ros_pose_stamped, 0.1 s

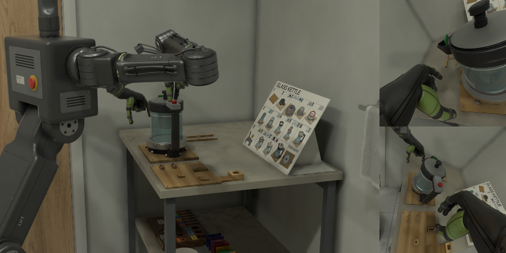R 378 -165 270, -1 1 -100, 84 54 0, 27, tips 15 26 124, 23 68 125, 6 68 125, -10 40 66, -22 39 59. L 515 183 119, 14 -19 -97, -99 3 -15, 55, tips 15 1 124, 15 -94 125, 6 -44 74, -10 -40 66, -21 -39 60. Base. Camera -841 -1546 623, 67 71 -24, 73 -69 0
right_pose: {position: {x: 0.3783, y: -0.1650, z: 0.2704}, orientation: {x: -0.478, y: -0.879, z: -0.002, w: 0.005}}
right_gripper: {position: 0.0268}
right_thumb: {thumb_x: 0.0151, thumb_y: 0.0260, thumb_z: 0.1240}
right_index: {index_x: 0.0234, index_y: 0.0677, index_z: 0.1254}
right_middle: {middle_x: 0.0064, middle_y: 0.0679, middle_z: 0.1249}
right_ring: {ring_x: -0.0101, ring_y: 0.0402, ring_z: 0.0660}
right_little: {little_x: -0.0216, little_y: 0.0394, little_z: 0.0594}
left_pose: {position: {x: 0.5145, y: 0.1833, z: 0.1186}, orientation: {x: 0.687, y: -0.717, z: 0.120, w: 0.015}}
left_gripper: {position: 0.0545}
left_thumb: {thumb_x: 0.0153, thumb_y: 0.0006, thumb_z: 0.1244}
left_index: {index_x: 0.0154, index_y: -0.0942, index_z: 0.1253}
left_middle: {middle_x: 0.0061, middle_y: -0.0436, middle_z: 0.0739}
left_ring: {ring_x: -0.0098, ring_y: -0.0401, ring_z: 0.0658}
left_little: {little_x: -0.0214, little_y: -0.0394, little_z: 0.0595}
base: {forward: 0.0000, left: 0.0000, turn_left: 0.000}

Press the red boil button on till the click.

right_pose: {position: {x: 0.3783, y: -0.1653, z: 0.2702}, orientation: {x: -0.478, y: -0.878, z: -0.001, w: 0.005}}
right_gripper: {position: 0.0269}
right_thumb: {thumb_x: 0.0154, thumb_y: 0.0263, thumb_z: 0.1239}
right_index: {index_x: 0.0232, index_y: 0.0684, index_z: 0.1254}
right_middle: {middle_x: 0.0064, middle_y: 0.0678, middle_z: 0.1250}
right_ring: {ring_x: -0.0101, ring_y: 0.0402, ring_z: 0.0654}
right_little: {little_x: -0.0209, little_y: 0.0395, little_z: 0.0589}
left_pose: {position: {x: 0.5211, y: 0.1928, z: 0.1334}, orientation: {x: 0.625, y: -0.773, z: 0.104, w: 0.013}}
left_gripper: {position: 0.0543}
left_thumb: {thumb_x: 0.0150, thumb_y: 0.0009, thumb_z: 0.1243}
left_middle: {middle_x: 0.0061, middle_y: -0.0436, middle_z: 0.0740}
left_ring: {ring_x: -0.0098, ring_y: -0.0401, ring_z: 0.0659}
left_little: {little_x: -0.0209, little_y: -0.0391, little_z: 0.0588}
